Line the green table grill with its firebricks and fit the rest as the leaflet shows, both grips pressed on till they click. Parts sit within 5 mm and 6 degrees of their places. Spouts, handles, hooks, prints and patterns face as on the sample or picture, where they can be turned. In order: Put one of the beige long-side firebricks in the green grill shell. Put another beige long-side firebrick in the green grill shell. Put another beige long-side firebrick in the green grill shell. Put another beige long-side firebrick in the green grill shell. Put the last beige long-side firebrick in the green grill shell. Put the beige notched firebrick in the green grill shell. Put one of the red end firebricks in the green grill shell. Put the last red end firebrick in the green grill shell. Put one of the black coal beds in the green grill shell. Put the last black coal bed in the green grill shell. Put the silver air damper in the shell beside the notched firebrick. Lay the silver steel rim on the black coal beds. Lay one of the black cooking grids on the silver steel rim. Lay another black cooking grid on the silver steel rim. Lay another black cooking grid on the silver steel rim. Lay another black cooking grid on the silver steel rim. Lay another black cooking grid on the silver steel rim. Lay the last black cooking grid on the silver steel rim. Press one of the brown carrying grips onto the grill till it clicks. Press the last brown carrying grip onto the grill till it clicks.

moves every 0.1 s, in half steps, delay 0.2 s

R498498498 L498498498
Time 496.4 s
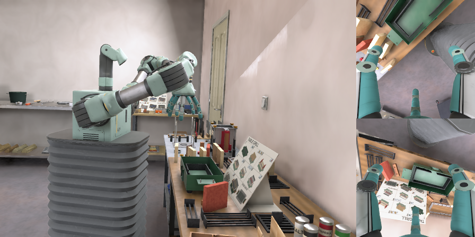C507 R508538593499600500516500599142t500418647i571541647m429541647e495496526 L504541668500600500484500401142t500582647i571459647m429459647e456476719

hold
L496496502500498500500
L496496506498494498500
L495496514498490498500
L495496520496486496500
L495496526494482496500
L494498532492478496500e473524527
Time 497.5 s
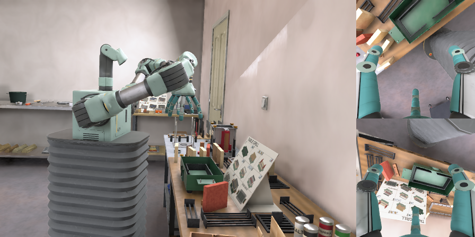C507 R508538593499600500516500599142t500418647i571541647m429541647e495496526 L503541673502600495497495400142t500582647i571459647m429459647e450481724

L490514543482466499500
L490520541480464501500
L492526536478466503500
L493532528476466505500
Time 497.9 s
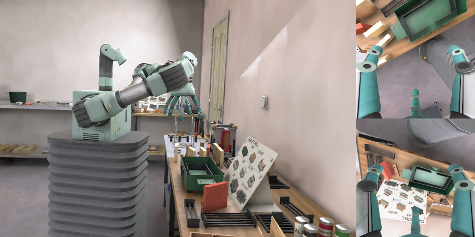C507 R508538593499600500516500599142t500418647i571541647m429541647e495496526 L502543680504599487514487402142t500582647i571459647m429459647e444490731

L497538520476468507500
L500542510476470509500e502596532
L506544500476474509500e517600525
L511546487477478511500e531604520
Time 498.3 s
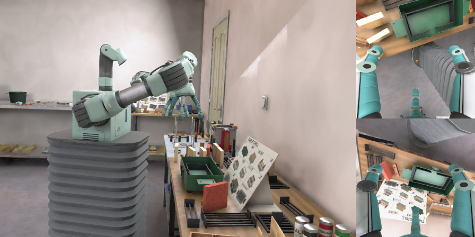C507 R508538593499600500516500599142t500418647i571541647m429541647e495496526 L502548685506597475532475409142t500582647i571459647m429459647e440503738

L515544475477480513500e541602514
L518542465479484515500e554598507
L524538453483488515500
L527534443487494515500
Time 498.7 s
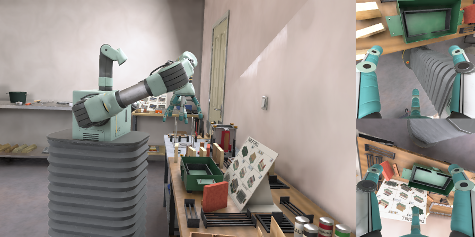C507 R508538593499600500516500599142t500418647i571541647m429541647e495496526 L503555684504593463545466418142t500582647i571459647m429459647e443519741

Re500498504 L529528433491496514500e591570481
L530522426493498514500e599556473
L530512422499500514500e602538467
L532506418505502512500e610520459
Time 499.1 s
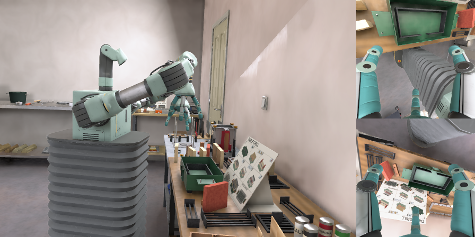C507 R508538593499600500516500599142t500418647i571541647m429541647e495496526 L507561677499590456553463424142t500582647i571459647m429459647e454532741

L528498419508504510500e608506453
L526492423512504507500e604490449
L524486427516504505500e600478447
Re502504502 L523482431520504503500e591464443
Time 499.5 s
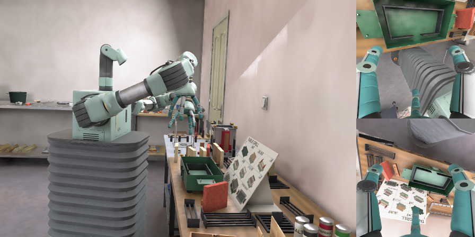C507 R508538593499600500516500599142t500418647i571541647m429541647e495495526 L512563665492589456555467423142t500582647i571459647m429459647e469537735

L521480437524502501500e585456442
L517476443526500499500e575444442
L516474449528498497500e567442443
L514472455528498495500e557438445
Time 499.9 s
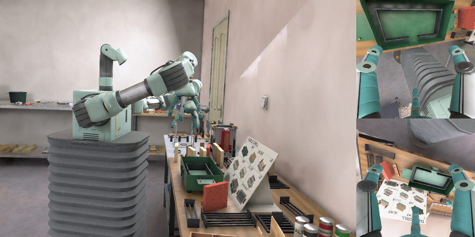C507 R508538593499600500516500599142t500418647i571541647m429541647e495496526 L516561654489593465554476419142t500582647i571459647m429459647e484532727

L512472461528496493500e547434448
L511472469526496493500e538436452
L511472475526496491500e530434454
L509474480524494491500e524440459
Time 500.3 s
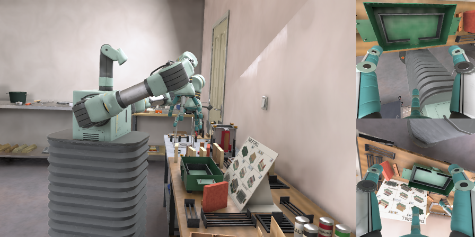C507 R508538593499600500516500599142t500418647i571541647m429541647e495496526 L519558647491597479554487417142t500582647i571459647m429459647e493523718

L507474484522494491500e520446461
L505476488518494491500e514454467
R496498498 L504480490516496493500e511462473
L502484494512496493500e507470480
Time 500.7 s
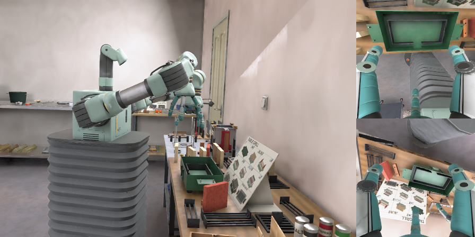C507 R508538593499600500516500599142t500418647i571541647m429541647e495496526 L521554645496600492556496417142t500582647i571459647m429459647e497513712

L502488494
L500490496506498496500
hold
hold
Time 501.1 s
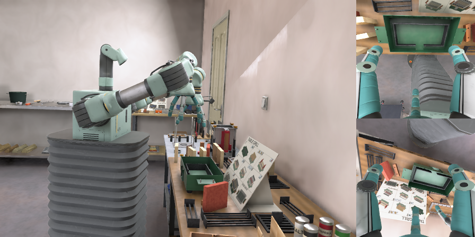C507 R508538593499600500516500599142t500418647i571541647m429541647e495496526 L522552644499600499558499419142t500582647i571459647m429459647e498508708

L498498498500500500500
hold
hold
hold
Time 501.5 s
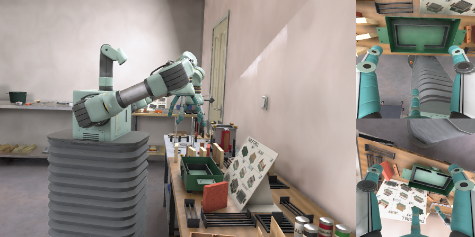C507 R508538593499600500516500599142t500418647i571541647m429541647e495496526 L523551644500600500558500419142t500582647i571459647m429459647e499507708

L496496498
hold
L494494496
L494494496
L494494496
hold
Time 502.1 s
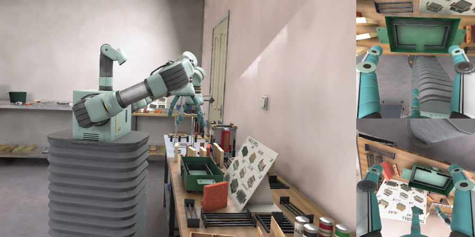C507 R508538593499600500516500599142t500418647i571541647m429541647e495496526 L522551644500600500558500419142t500582647i571459647m429459647e499507708

hold
hold
L509506518500492500500t500493500i494503500m506503500
L524518539500482500500t500488500i489506500m511506500
L546536574500470500500t500489500i490506500m510506500
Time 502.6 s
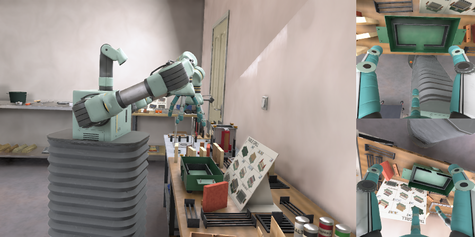C507 R508538593499600500516500599142t500418647i571541647m429541647e495496526 L522551643500600500558500419142t500582647i571459647m429459647e499507708

L561550599500458500500t500491500i491506500m509506500
L574560620502450500500t500494500i491506500m510506500
L581566630502446500500t500495500i490506500m510506500
L583566634502446500500t500495500i490505500m510505500
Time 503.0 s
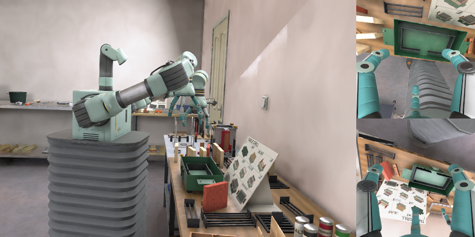C507 R508538593499600500516500599142t500418647i571541647m429541647e495496526 L528555652500600499568500427121t500569647i559466647m441466647e495511713

L585568634502444498500t500493500i490505500m510505500
L585568636502444498500t500492500i490505500m510506500
L585568636502444498500t500492500i490506500m510506500
L583568638502444500500t500492500i490506500m510506500
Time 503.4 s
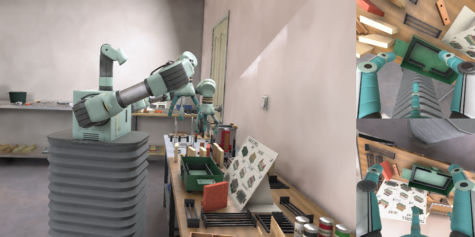C507 R508538593499600500516500599142t500418647i571541647m429541647e495496526 L543567675499600500588500453095t500560647i546473647m454473647e490518720

L583568636502444498500t500491500i490506500m510506500
L583566632502446498500t500491500i489506500m511506500
L578562624502448498500t500489500i495503500m505503500
L567552605502456498500t500488500i495503500m505503500
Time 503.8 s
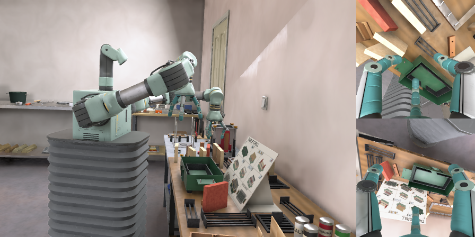C507 R508538593499600500516500599142t500418647i571541647m429541647e495496526 L556578697499600500598501481070t500549647i534480647m466480647e490523721

L550540582502466498500t500488500
L530522549502478498500t500497499i493504498m507504498
Lt500490497i485509495m514508495
Lt500497500i501500500m499500500
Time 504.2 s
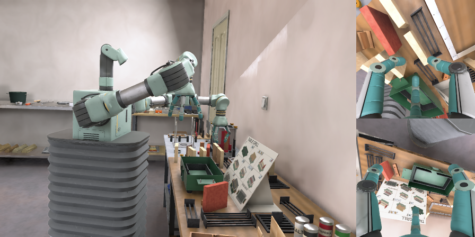C507 R508538593499600500516500599142t500418647i571541647m429541647e495496526 L567587713499600500600501504051t500535647i528484647m472484647e495528717

hold
hold
Li503498501
hold
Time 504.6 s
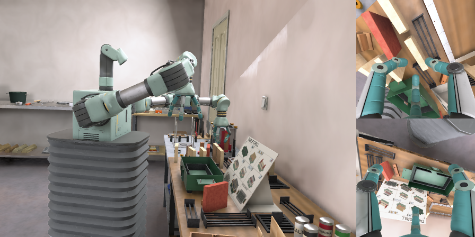C507 R508538593499600500516500599142t500418647i571541647m429541647e495496526 L568588715500600500600500508045t500532647i526485646m474486646e497528715

hold
L498496498
L500496496
hold
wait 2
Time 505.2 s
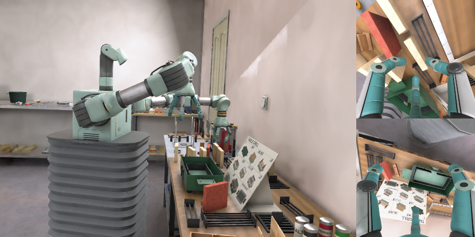C507 R508538593499600500516500599142t500418647i571541647m429541647e495496526 L568588715500600500600500508048t500532647i527484647m473485647e497528715

hold
L496514500
L494534502
L492554502
L492564502498500500500
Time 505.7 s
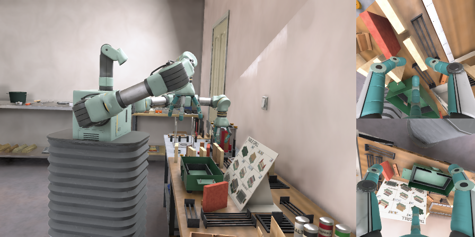C507 R508538593499600500516500599142t500418647i571541647m429541647e495496526 L569589715500600500600500508048t500532647i527484647m473485647e497529715

L494562500
L496558500
L496548498
L496540496
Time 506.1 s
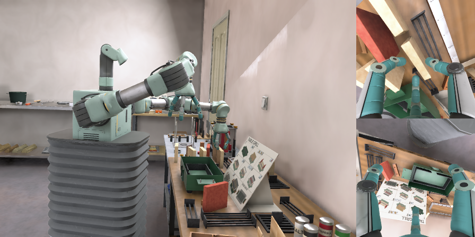C507 R508538593499600500516500599142t500418647i571541647m429541647e495496526 L568599716500600500600500508048t500532647i527484647m473485647e497533715

L496524496
hold
hold
Lt500495500i496502500m504502500
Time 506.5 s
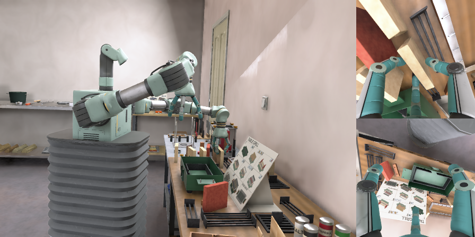C507 R508538593499600500516500599142t500418647i571541647m429541647e495496526 L568605715500600499600500508048t500532647i527484647m473485647e497537715

Lt500487500i489506500m510506500
Lt500487500i489506500m511506500
Lt500487500i489506500m511506500
Lt500496497i495504497m505503497
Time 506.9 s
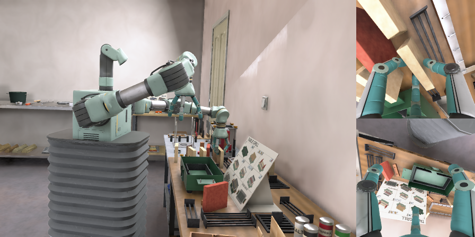C507 R508538593499600500516500599142t500418647i571541647m429541647e495496526 L568606715500600499600500508034t500524647i522487647m478488647e497537715

Lt500487492i485511490m515510490
Lt500478486i476517481m524516482
L498484498t500475486i477517482m522516483
L496472498t500474486i481516485m519516486
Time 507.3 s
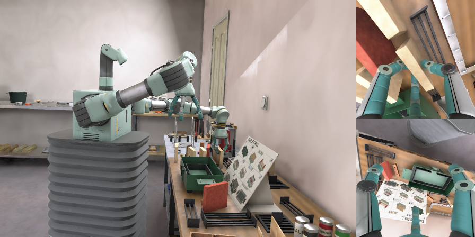C507 R508538593499600500516500599142t500418647i571541647m429541647e495496526 L568606716500600500600500508020t500521646i512490644m488490644e497537715

L496458498t500473485i485516487m514516488
L496454498t500474486i483516486m516515487
L496462496
hold
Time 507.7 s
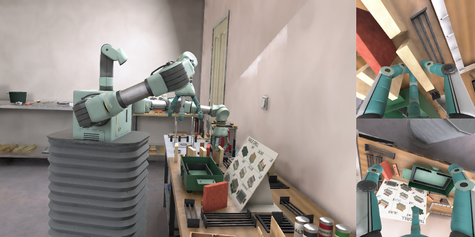C507 R508538593499600500516500599142t500418647i571541647m429541647e495496526 L568603716500600500600500508013t500521646i506490641m494490641e497536715

L496486498
hold
hold
hold
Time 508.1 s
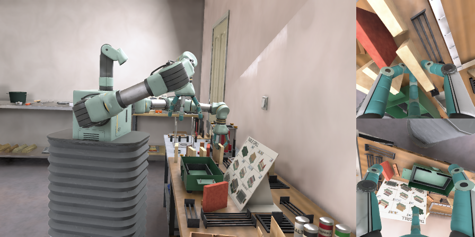C507 R508538593499600500516500599142t500418647i571541647m429541647e495496526 L568600716500600500600500508013t500521646i506490642m494490641e497534716

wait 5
L494472494
L491448488
L485416471
L475398447502502498500
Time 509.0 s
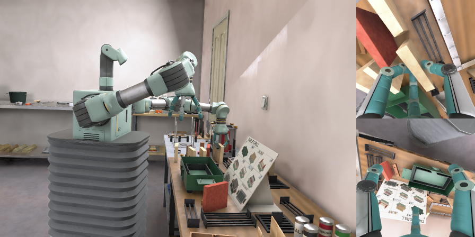C507 R508538593499600500516500599142t500418647i571541647m429541647e495496526 L568598715500600499600500508013t500521646i506490642m494490641e497534716

L462394418
L451402394502500496500
L444420375500500496500
L439436365500500496500
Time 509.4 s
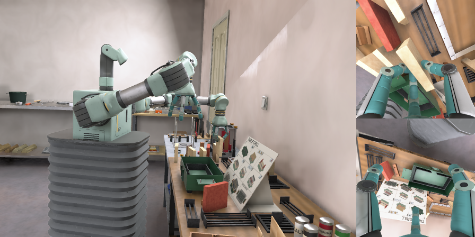C507 R508538593499600500516500599142t500418647i571541647m429541647e495496526 L565586709501600500600499507013t500521646i506490642m494490641e494528718

L437452357
L435464355500500496500
L437482359
L439498369500500496500
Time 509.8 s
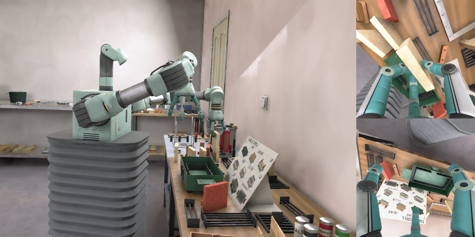C507 R508538593499600500516500599142t500418647i571541647m429541647e495496526 L556575687503600500600497507013t500521646i506490642m494490641e492524720

L453520398
L467532432
L480528463
hold
